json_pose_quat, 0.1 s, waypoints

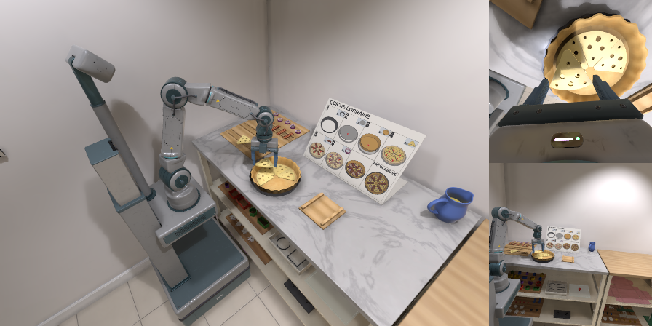R 409 -218 81, -12 -9 -99, 64 -77 -1, 87. Base. Camera -109 -882 820, 40 64 -65, 80 -60 -10
{"arm": {"position": [0.409, -0.218, 0.081], "rotation": [0.020, 0.938, 0.339, -0.073], "gripper": 0.087}, "base": [0.000, 0.000, 0.000]}

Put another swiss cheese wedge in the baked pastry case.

{"arm": {"position": [0.379, -0.284, 0.077], "rotation": [0.023, 0.960, 0.264, -0.091], "gripper": 0.084}}
